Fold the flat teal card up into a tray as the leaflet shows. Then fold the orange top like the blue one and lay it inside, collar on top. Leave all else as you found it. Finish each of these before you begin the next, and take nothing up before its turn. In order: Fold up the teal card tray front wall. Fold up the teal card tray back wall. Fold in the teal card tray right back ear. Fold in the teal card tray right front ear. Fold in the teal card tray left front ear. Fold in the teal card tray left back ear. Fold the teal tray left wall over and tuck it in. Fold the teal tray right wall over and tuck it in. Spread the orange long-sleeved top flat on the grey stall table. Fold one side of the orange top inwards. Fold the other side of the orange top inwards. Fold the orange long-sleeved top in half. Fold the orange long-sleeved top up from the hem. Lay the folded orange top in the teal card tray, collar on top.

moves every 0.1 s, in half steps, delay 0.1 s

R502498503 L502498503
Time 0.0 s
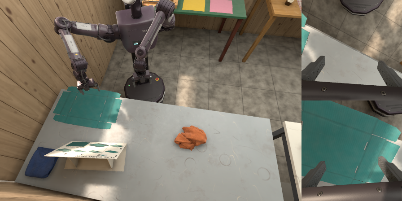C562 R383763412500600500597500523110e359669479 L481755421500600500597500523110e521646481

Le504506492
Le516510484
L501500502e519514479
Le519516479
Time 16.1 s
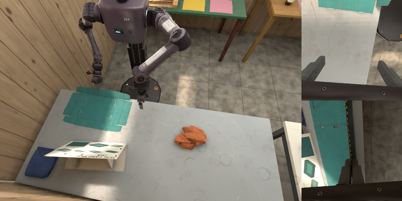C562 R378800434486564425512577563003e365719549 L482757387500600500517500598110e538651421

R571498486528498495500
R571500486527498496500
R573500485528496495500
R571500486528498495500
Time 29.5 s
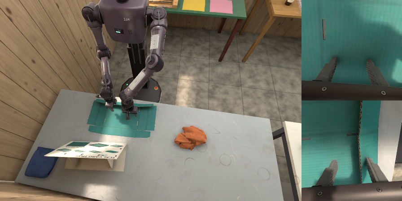C562 R419797396500600501512499599059e405738485 L456805380500600500401500513061e504693419

R500486510497500500503
R498478511497498500500
R500474514498498501510
R502474520
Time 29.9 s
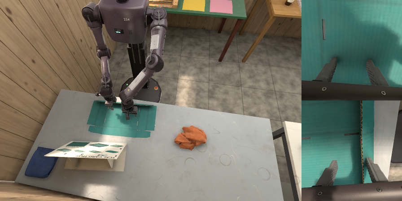C562 R419793398500600500511500599059e404739487 L456804380500600500401500513061e504693419

R502474520500500500516
R501474519
R501472512500500500505
R500472507
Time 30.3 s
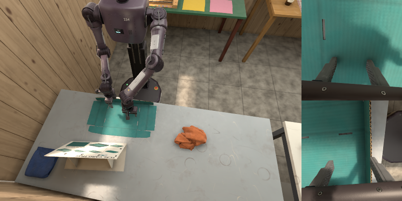C562 R420788401500600500511500599080e403740490 L456805380500600500401500513061e504693419

R501474504
R500484503
hold
hold
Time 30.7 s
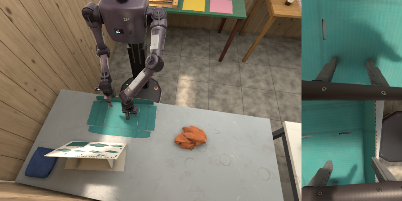C562 R420783402500600500511500599080e403740490 L456805380500600500401500513061e504693419

R501500502
hold
hold
hold
R501498502
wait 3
L503506508
L504506509 B502500500
L503506515 B504500500
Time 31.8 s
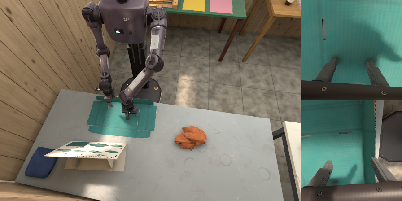C562 R420783402500600500511500599080e403740490 L456805380500600500401500513061e504693419

L506506518 B506500500
L506506523 B508500500
L507506527 B510500500
L508506529 B512500500
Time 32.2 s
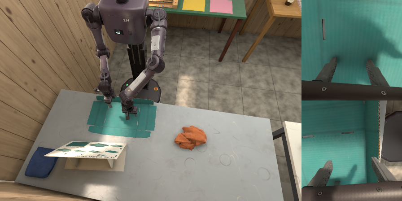C562 R419783400500600500511500599080e402740488 L456805380500600500401500513061e506693416

L508506531 B513500500
L509506533 B514500500
L507506534 B514500500
L508506536 B515500500
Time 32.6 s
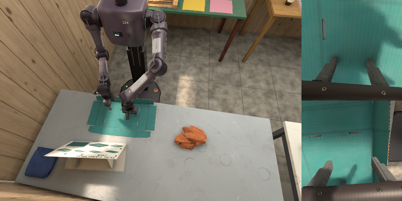C562 R418783394500600500511500599080e401740482 L456805380500600500401500512061e509692410

L508506536 B515500499
L508506536 B515500499
L508506536 B515500500
L507506534 B515500500
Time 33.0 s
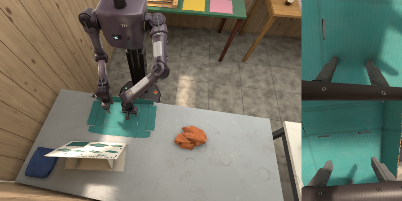C562 R417783387500600500511500599080e400740476 L456805380500600500401500513061e512692403

L506506533 B514500500
L506506530 B512500500
L506506525 B511500500
L505506524 B509500500
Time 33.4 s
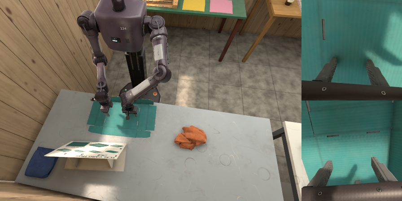C562 R416783381500600500511500599080e399740470 L456805380500600500401500513061e514693398

L504506519 B507500500
L503506515 B505500500
L504506512 B504500500
hold
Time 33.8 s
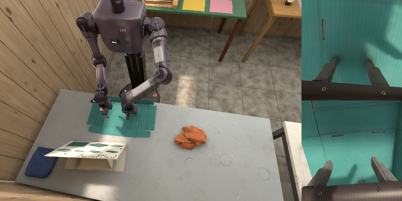C562 R416783378500600500511500599080e398740466 L456805380500600500401500513061e515693395

hold
hold
R499500474500500500503 L501500502500500500500
R496502446502500499506
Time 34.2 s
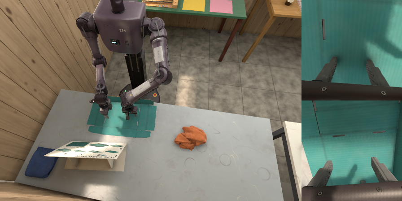C562 R415783378500600500511500599080e398740466 L456805380500600500401500513061e515693394

R498506438 L500502500
R498510442503500500505
R498514445503500500500
R495518447502500499503 L500504500
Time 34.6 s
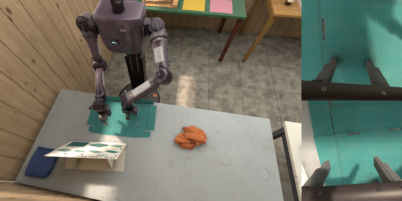C562 R415785365500600502512498599091e401736453 L456805381500600500401500513061e516693394

R496522453502500499500
R497526461502500499504
R498528470
R499530481500498500500
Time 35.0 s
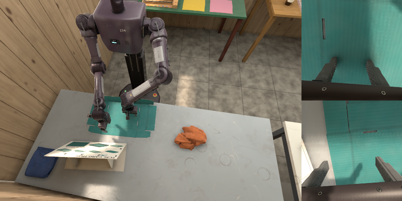C562 R414790354501600505511495599098e403729441 L456805381500600500401500513061e515693394

R499530491501498502500
R498530497
R500536500500502500500
R500538503499502498503
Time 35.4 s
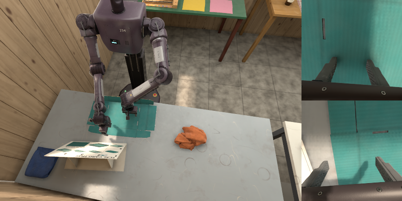C562 R414798351500600506510494599098e403725436 L456805381500600500401500513061e515693394

R500526503499500498500
R500512503
R500506503
R498504504
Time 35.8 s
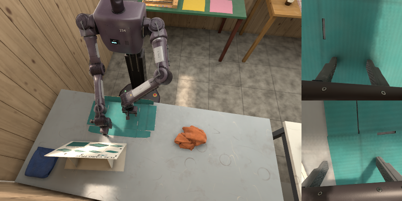C562 R414804351501600506511494599101e404723434 L456805381500600500401500513061e516693394

R500502503
R500500503
hold
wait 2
R500500510
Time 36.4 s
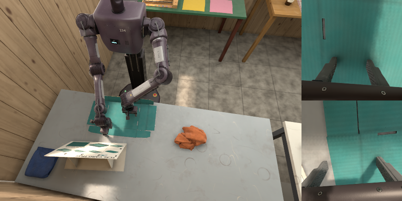C562 R414804351501600506511494599101e404723434 L456805381500600500401500513061e515693394

R500500517
R500500517
R500500514
hold
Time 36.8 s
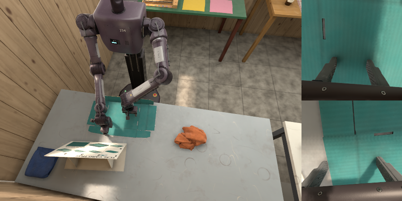C562 R414804353501600505511495599101e403726437 L456805381500600500401500513061e515693394

R500498507 L500504500
R502496506
R502492506
R502488506
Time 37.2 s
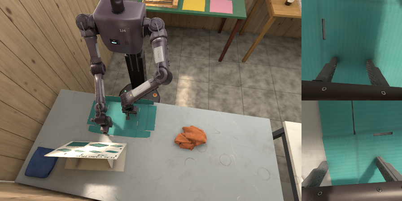C562 R414804353501600505511495599101e403727438 L456805380500600500401500513061e516693394

R502486506
R502484506
R501482504
R498480504
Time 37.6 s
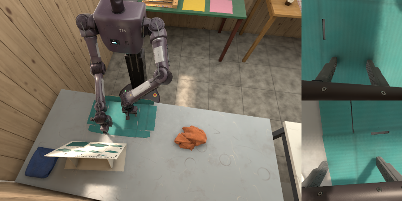C562 R415802354501600506511494599101e403728439 L456805380500600500401500513061e515693394

R499480506
R500482510
R500484510
R499490506
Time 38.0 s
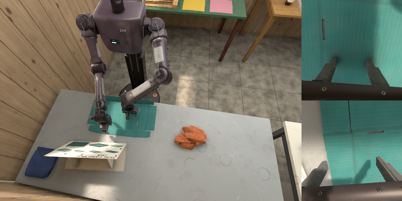C562 R415798355501600506511494599101e403729442 L456805380500600500401500513061e515693394

R500496503
hold
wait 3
R500498500
hold
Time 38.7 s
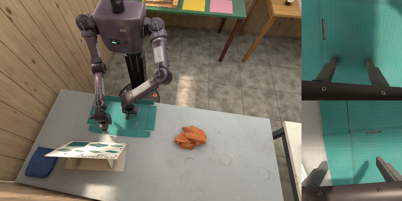C562 R415797356501600506511494599101e403729442 L456805380500600500401500513061e515693394

R498500501
hold
hold
hold
R505502494 L500504500500500500511
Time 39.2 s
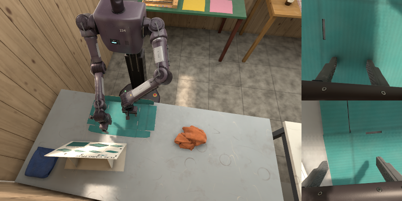C562 R414797356501600506511494599101e403729442 L456805380500600500401500513061e515693394

R511506487500502500500 L500506500500500500527
R514510485
R514512488500502500500 L500508500
R508506494
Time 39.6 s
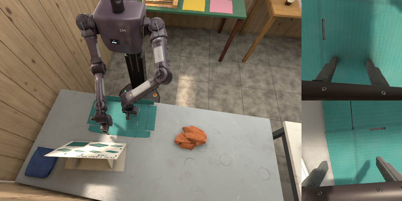C562 R416798353501600506512494599101e404727439 L456805380500600500401500513061e515693394

hold
Re490496493 L502508503
L503508505500500500512
R500504500
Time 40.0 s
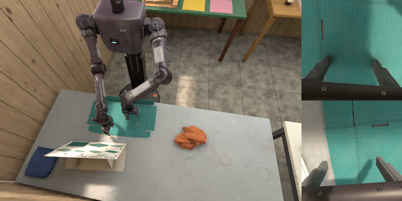C562 R418799352501600506512494599101e404726437 L455805380500600500401500513088e515693394

R507512500e494486482
R510516500500502500500 L502510503
R506518501
R504514502
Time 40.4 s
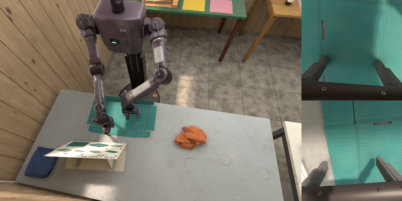C562 R419802352501600506513494599101e403724435 L456805380500600500401500513100e515693394

R502510503
R502504506
R500500507
R500500507
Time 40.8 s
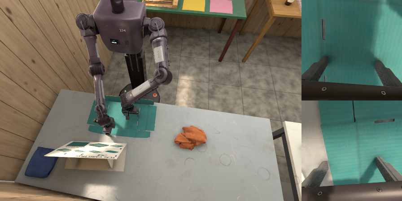C562 R419804352501600506513494599101e403723434 L456805380500600500401500513100e515693394

R501500509
R501500512
R501498512
R500494514
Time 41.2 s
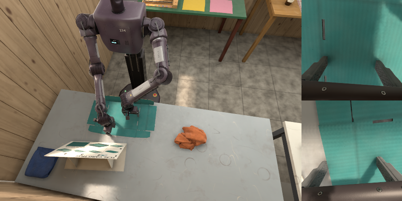C562 R420804353501600505513495599102e403725436 L456805380500600500401500513100e515693394

R502488516
R503480515
R504472517 L500510500
R506468518
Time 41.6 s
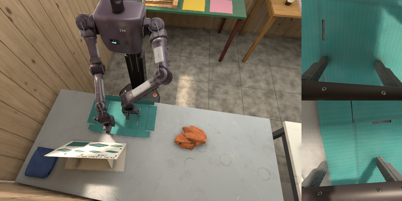C562 R419802355501600505514495599102e403727439 L456805381500600500401500513100e516693394

R504466519
R501468519
R499476520
R500484514
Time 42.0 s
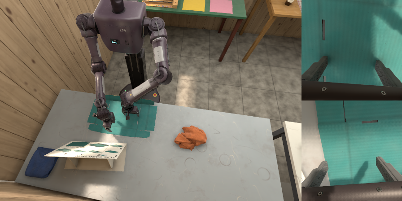C562 R421795359501600506513494599101e403731444 L456805381500600500401500513099e515693394

R500492507
hold
hold
R501508487
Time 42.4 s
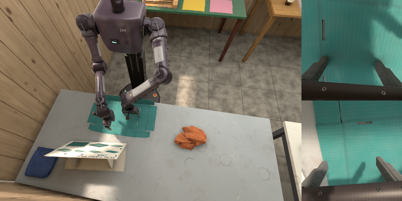C562 R421793361501600506513494599101e403732446 L456805381500600500401500513099e515693394

R503514473
R504518470500502500500
R504522475
R506524481500502500500
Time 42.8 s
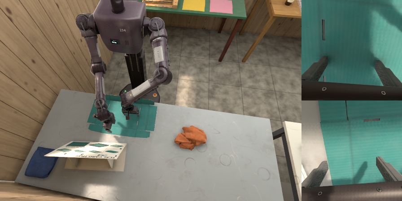C562 R421796356501600506514494599101e404728441 L456805381500600500401500513099e515693394

R510524486
R510526493
R508526497
R503518500
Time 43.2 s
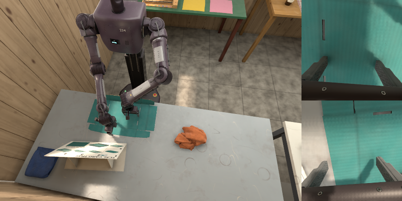C562 R423802353501600507515493599101e405724435 L456805381500600500401500513099e515693394

R501510504
R501504509
R501502512
R501502512
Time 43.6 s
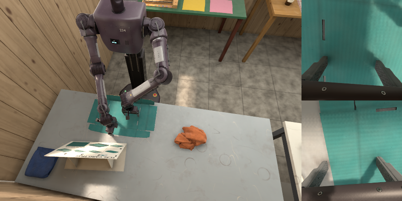C562 R424804353501600506515494599101e405723434 L456805381500600500401500513099e515693394

R500500510
R500500510
R501500512
hold
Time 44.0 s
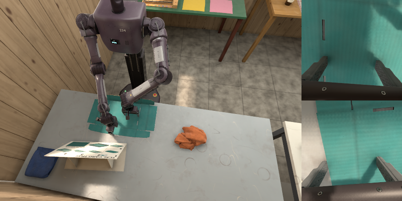C562 R424804354501600505515495599102e405725436 L456805381500600500401500513100e515693394

hold
R500500510
R500498510
R500494507
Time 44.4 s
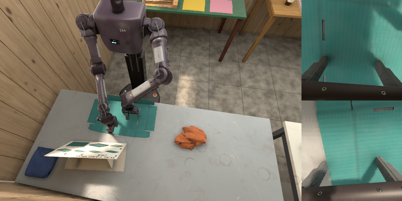C562 R424804354501600505515495599102e405725437 L456805381500600501401500513100e515693394

R500494507502500499500
R500492507
R500492507
hold
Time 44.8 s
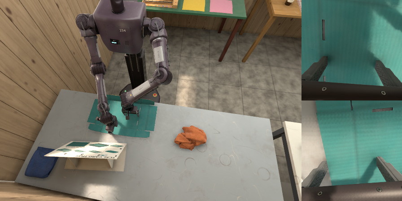C562 R424803354501600505515495599102e404726438 L456805381500600501401500513100e515693394

hold
hold
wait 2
R500496507e492492489
R501492509
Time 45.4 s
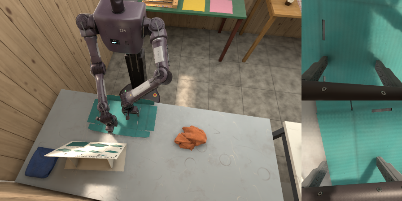C562 R424803354501600505515495599102e404726438 L456805381500600500401500514100e515693394

R501488509
R503488508
R503488508
R501488504
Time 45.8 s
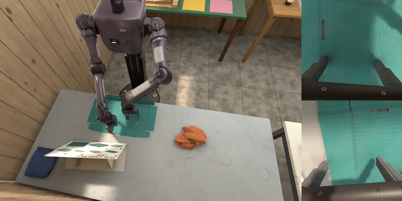C562 R424801355501600506515494599101e403726438 L456805381500600500401500514100e515693394

R499486506
R499486506
R499486506
R500486507
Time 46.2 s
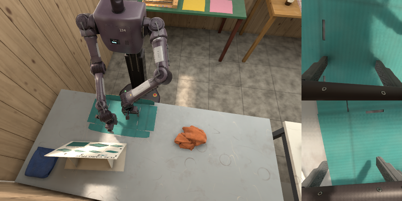C562 R424798356501600506515494599101e404727439 L456805381500600500401500514100e515693394

R501484509
R501486512
R500492507
hold
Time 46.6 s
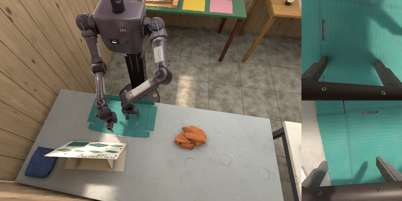C562 R425795358501600506515494599101e404729442 L456805381500600500401500514100e515693394

hold
R500498500
hold
Re491490484
Re487486478
Re488484476
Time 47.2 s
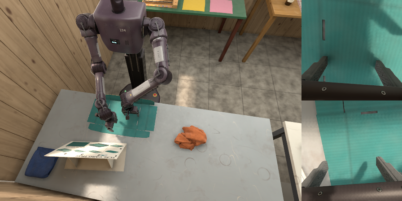C562 R425795358501600506515494599101e403728441 L456805381500600500401500514100e515693394

Re488482476
Re489480474
Re488480472
R499502498e486476470
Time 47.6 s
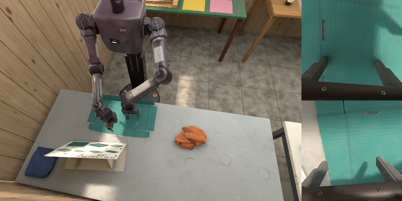C562 R425795358501600506515494599101e401725437 L456805381500600500401500514100e515693394

R496510488e490472468
R494516482
R496522481500502500500
R496526483
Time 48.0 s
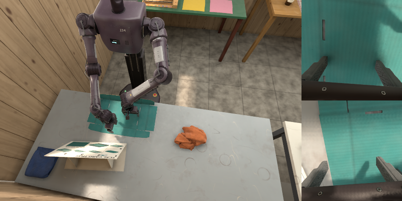C562 R424797356501600506515494599101e398721431 L456805381500600500401500514100e515693394

R497528490
R498526497
R500518503
R500510507
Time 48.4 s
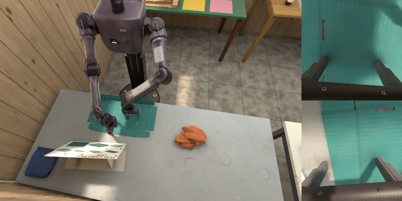C562 R424803353501600506516494599101e399716427 L456805381500600500401500514100e515693394

R500504510
R499502513
R500502514
R502502516
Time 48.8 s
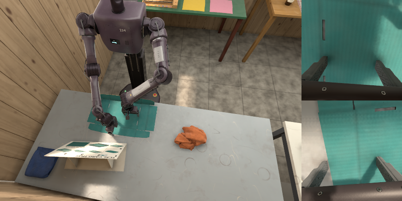C562 R424805354501600505516495599101e399718428 L456805381500600500401500514100e515693394

hold
R503496510
R503474515
R505452521
